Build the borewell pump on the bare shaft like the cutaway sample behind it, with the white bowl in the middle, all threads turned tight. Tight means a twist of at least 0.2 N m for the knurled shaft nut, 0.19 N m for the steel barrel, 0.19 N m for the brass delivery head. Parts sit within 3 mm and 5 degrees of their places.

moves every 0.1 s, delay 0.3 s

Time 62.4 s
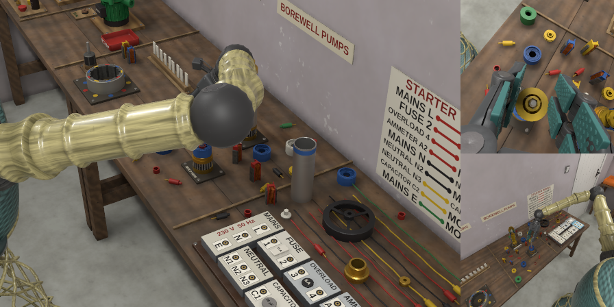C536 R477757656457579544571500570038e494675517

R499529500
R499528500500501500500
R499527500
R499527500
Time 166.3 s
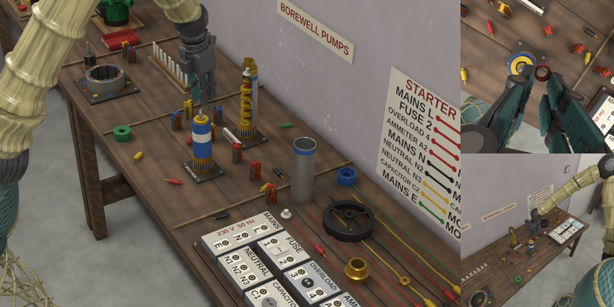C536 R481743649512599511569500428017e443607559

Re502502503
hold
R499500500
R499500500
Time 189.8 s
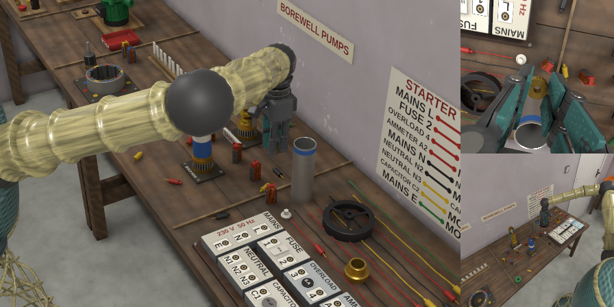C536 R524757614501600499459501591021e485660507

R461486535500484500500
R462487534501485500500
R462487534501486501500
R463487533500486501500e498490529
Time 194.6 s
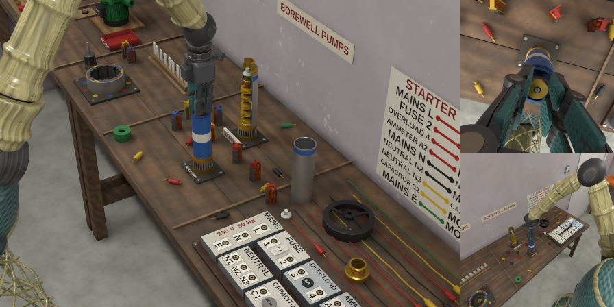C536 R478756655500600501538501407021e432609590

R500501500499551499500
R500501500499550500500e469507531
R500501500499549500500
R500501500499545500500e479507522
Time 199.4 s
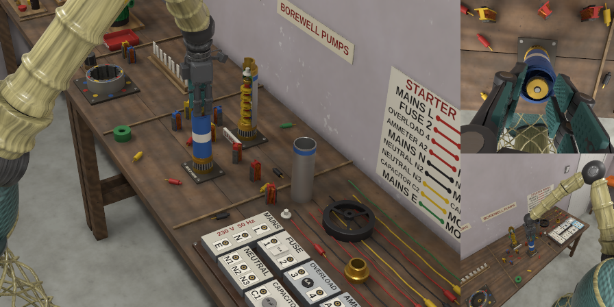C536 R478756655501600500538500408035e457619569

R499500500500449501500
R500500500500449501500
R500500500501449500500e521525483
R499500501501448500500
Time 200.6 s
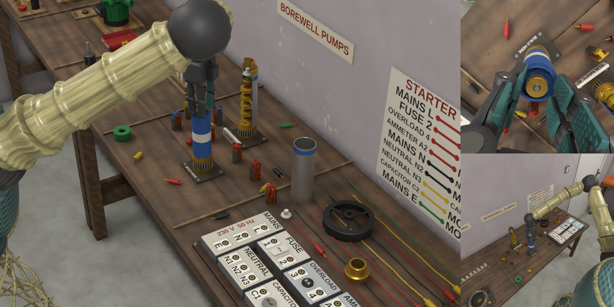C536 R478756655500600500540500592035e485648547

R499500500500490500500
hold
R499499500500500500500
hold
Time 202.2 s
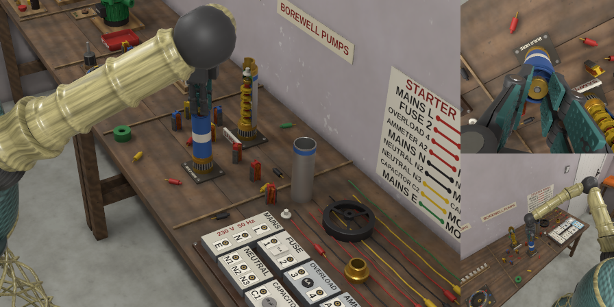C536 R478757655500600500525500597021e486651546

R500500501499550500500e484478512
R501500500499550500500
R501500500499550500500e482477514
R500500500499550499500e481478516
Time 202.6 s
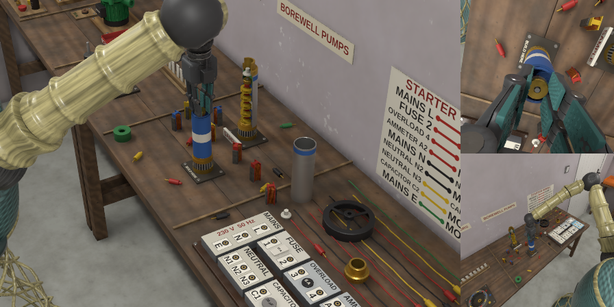C536 R478757655500600500589500545021e481642550

R500500500499550499500
R500500500499550499500
R500500500499550499500e474477522
R500500500499550499500
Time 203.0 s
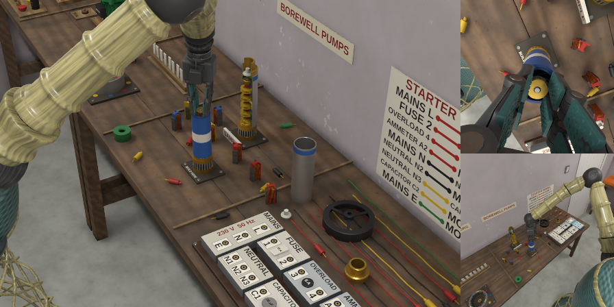C536 R478757655500600500598500480021e473632555

R500500500499550499500
R500500500499550499500e469479527
R500500500499550499500
R500500500499550500500
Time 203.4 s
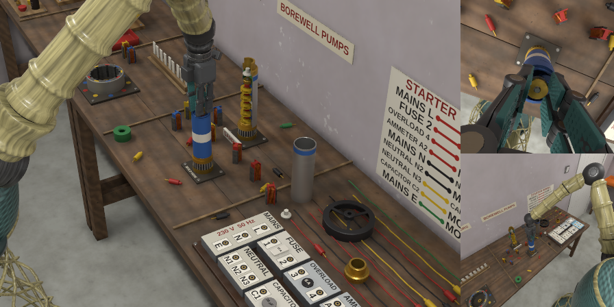C536 R478757655499600501549501413021e462622564

R500500500499550500500e467486530
R500500500499550499500
R500500500498549499500e467490531
R500500500498549499500
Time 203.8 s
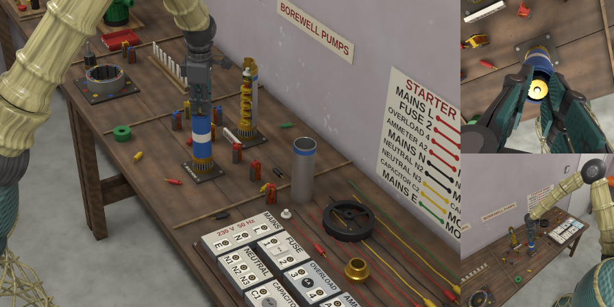C536 R478757655499600501485501401021e449614576

R500500500499546499500
R500500500499529500500
hold
hold
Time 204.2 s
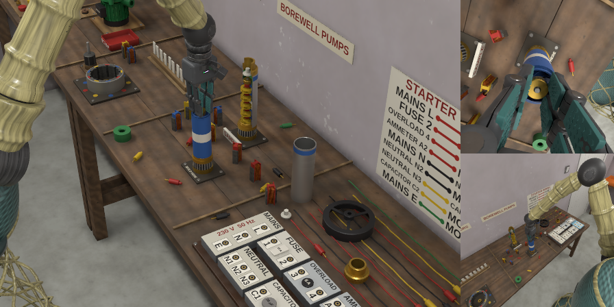C536 R478757655500600501416500446021e435610588

R500500500499515500500e491500509
R500501500499531500500
R500501500499536500500
R500501500499536499500e477500523
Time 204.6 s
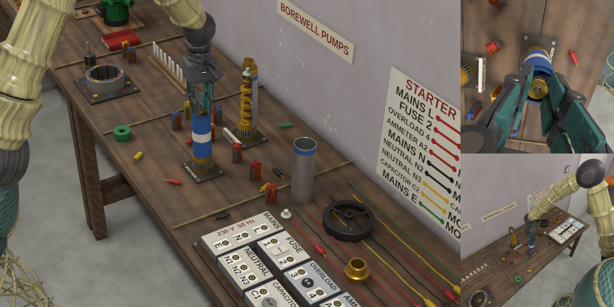C536 R478757655500600500407500464021e430609593

R500501500499536499500
R500501500499534500500
R500501500499521500500
R500501500499507499500
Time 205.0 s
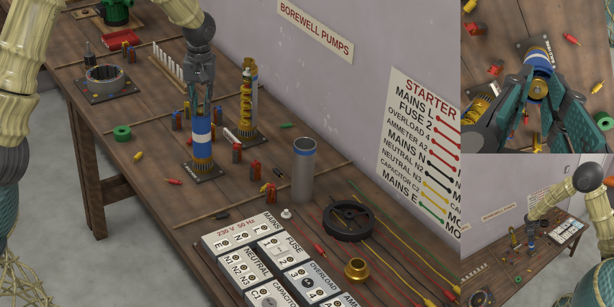C536 R478757655500600500402500517021e422609601

hold
hold
R500501500500499500514
hold
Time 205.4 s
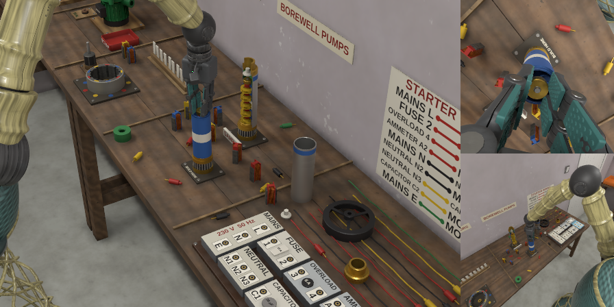C536 R478757655500600500410500543021e415609607

hold
hold
R499499500500488499500
R500499500500467500500e520497480
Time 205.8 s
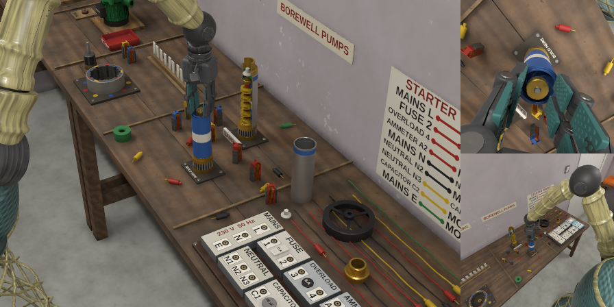C536 R479757655499600500409499542035e416609607

R500500499500453501500
R501500499500448500500e533499468
R500500500501448500500
R499499501501448501500
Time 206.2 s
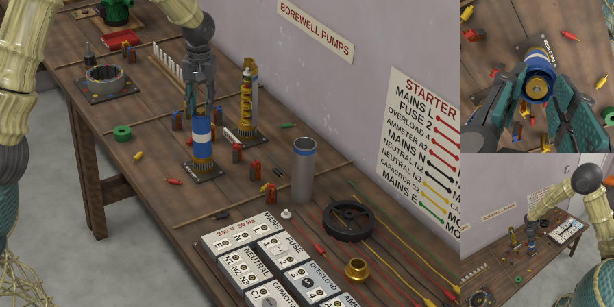C536 R478757655500600500401500511035e419609603

R499500500500449501500
R500500500500448500500e533508471
R500499501500448500500
R500499500500448500500e534514469
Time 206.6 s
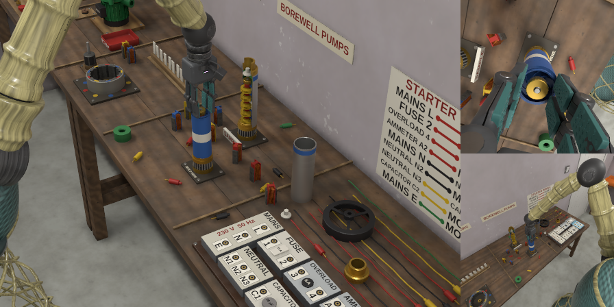C536 R478757655500600500423500436035e434609590

R499500500500449500500
R500500500500449501500
R500500501500448501500e535520472
R500500501501448501500
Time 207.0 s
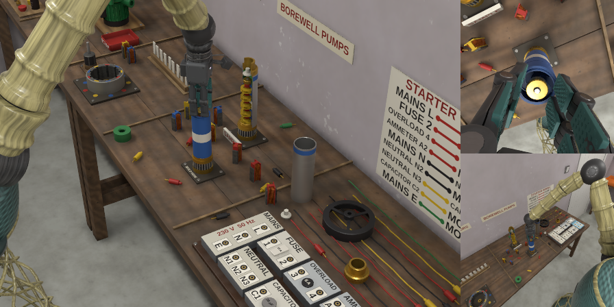C536 R478757655500600500491500400035e448614577

R500500500501448500500e530523475
R499500500500448500500
R499500500500448500500e527525479
R500500501500449500500
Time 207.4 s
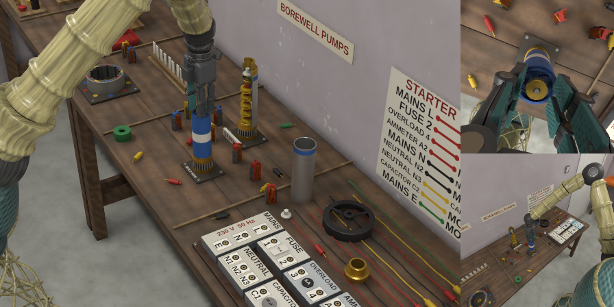C536 R479757655500600500557500418035e462622565

R500500500500449501500e523525483
R499500500500448501500
R499500500500448500500e519525485
R499500500500448500500
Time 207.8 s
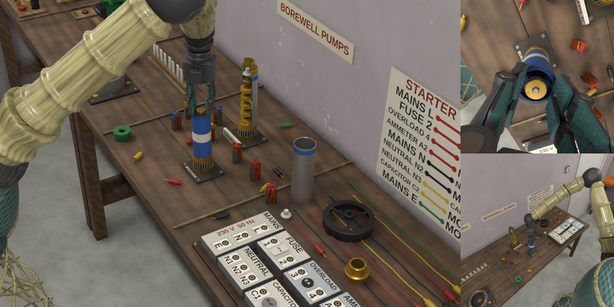C536 R479757655500600500600500492035e473632556

R500500500500448500500
R500500500500448500500e514521490
R499500500500448500500
R499500500500448501500e512520491
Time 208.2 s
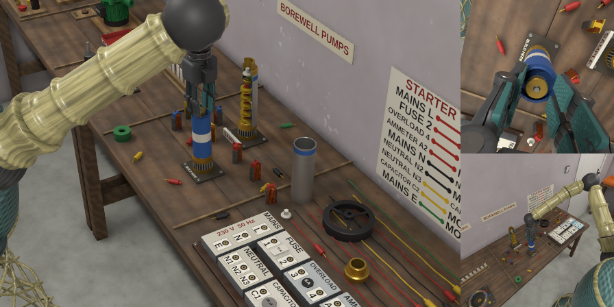C536 R478757655500600500582500558035e482643549

R499500501500448501500
R500500501500448500500e511520493
R500500500500460500500
R500500500500481500500
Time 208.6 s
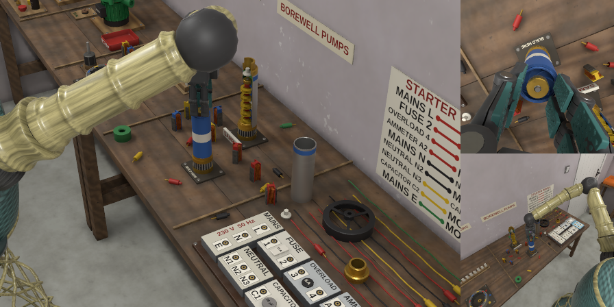C536 R478757655500600500506500600035e487652545

hold
R499499501500500500500
R499499500
hold
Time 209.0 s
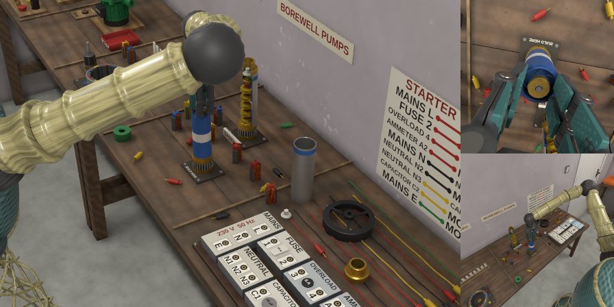C536 R479757655500600500461500592035e490658543

hold
hold
R500500500
hold
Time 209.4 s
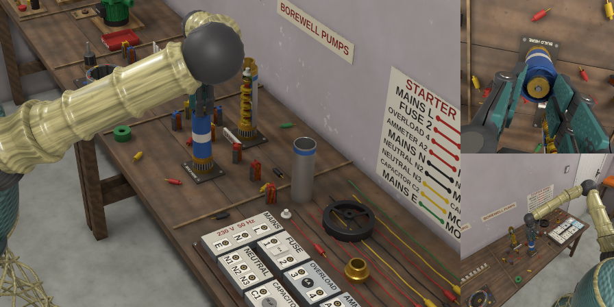C536 R479757655500600500461500592035e490658543

hold
R500500500
hold
R500500500500500500465
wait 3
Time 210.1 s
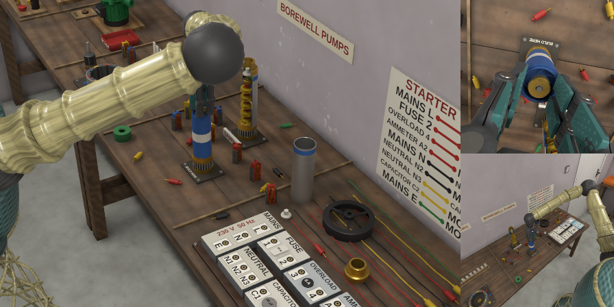C536 R479757655500600500461500592035e490658543

R501500500500503500500
R501500500500521500500
R501500500500541499500
R501500500500551499500e491484505
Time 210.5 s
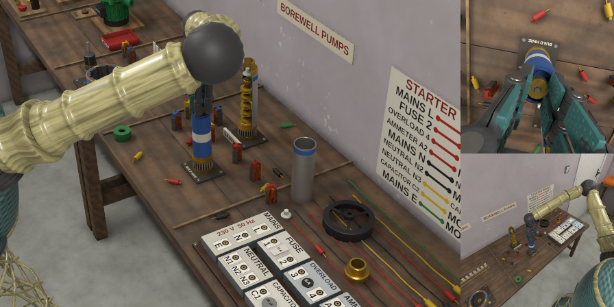C536 R478757655500600500461500592021e490658543

R502500500500553499500
R502500500499552499500e489481508
R502500500499552499500
R502500500499552499500e486478511
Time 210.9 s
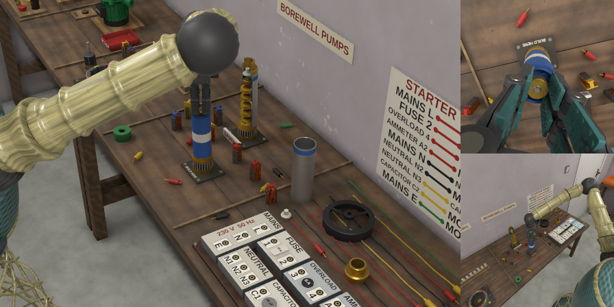C536 R478757655500600500511500599021e488653545

R502500500499552499500
R502500500499552499500e484477513
R502500500499553499500
R502500500499553499500e480476515
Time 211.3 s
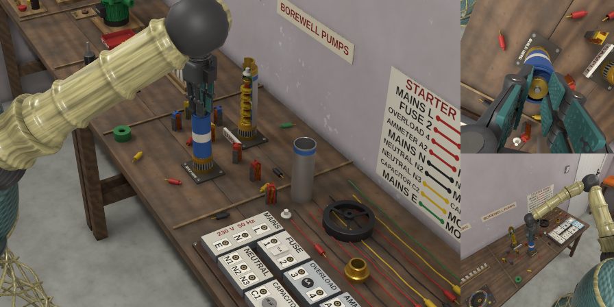C536 R478757655500600500578500563021e483645548

R502500500499552499500
R502500500499553499500
R502500500499553499500e474474521
R502500500499553499500
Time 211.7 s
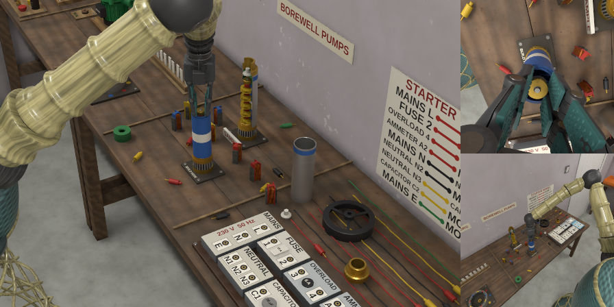C536 R478757655499600500599501490021e475635554

R502500500499552499500e470476525
R502500500499552499500
R502501500499552498500e466478529
R502501500498552498500
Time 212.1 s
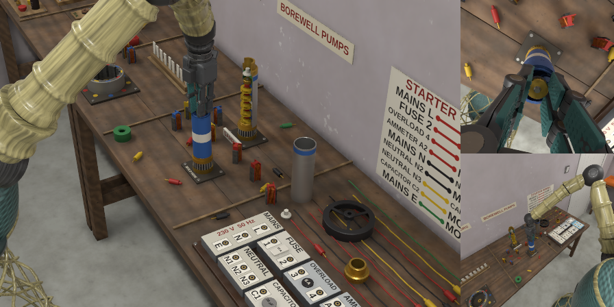C536 R478757655499600501562501422020e465625562

R502501499498552499500
R502501499499553499500e464484532
R502501499499552499500
R501501499498553499500e464490534
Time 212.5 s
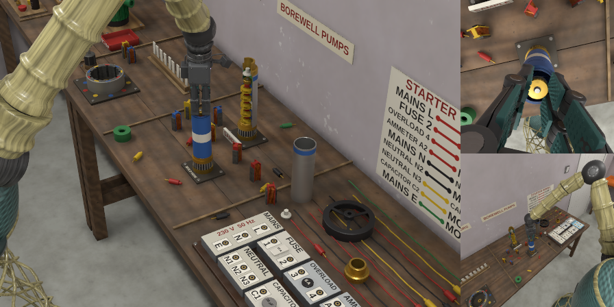C536 R478757655499600501490501401020e452616573

R501501499498549499500
R501501499498531499500
hold
hold
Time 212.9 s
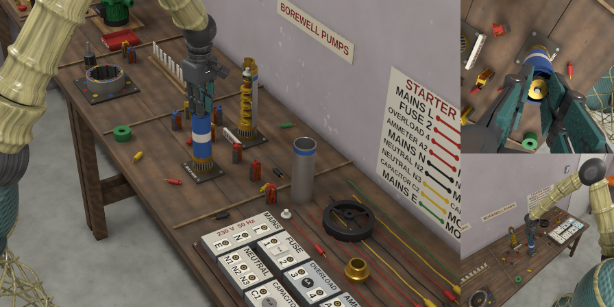C536 R478757655499600501422500437020e438610586

R502501499499522500500
R501501499499544500500e473498527
R501501499499552499500
R501501499499548499500e468501531
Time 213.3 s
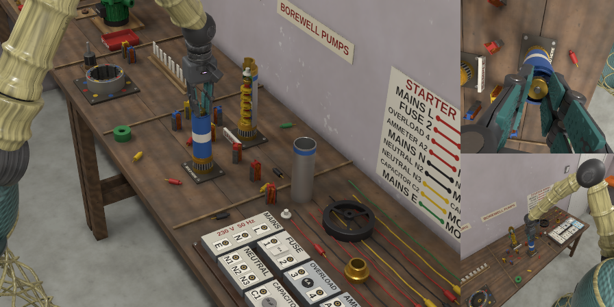C536 R478757655500600500408500460020e432609591

R501501499499530499500
R501501499498511499500
hold
R501501499499500499500
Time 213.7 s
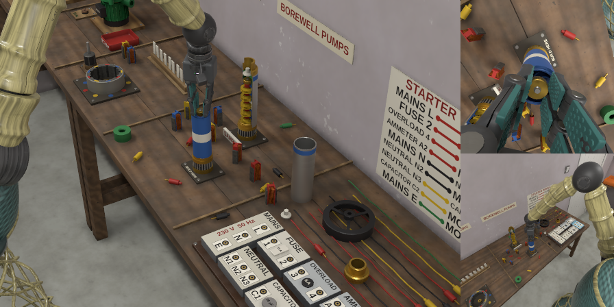C536 R478757655499600501404499528020e421609602

R501501499499500499514
hold
hold
hold
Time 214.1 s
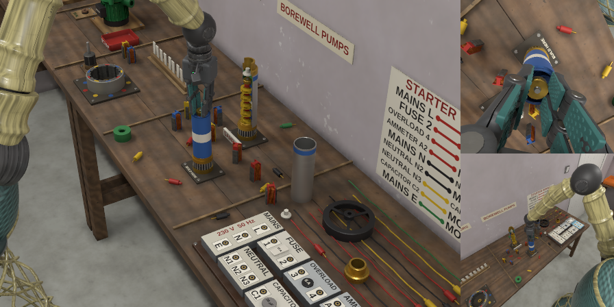C536 R478757655499600500407499538020e418609605

R499499500500496500500
R500500500500479500500e516498485
R500500500500460500500
R501500499501452501500
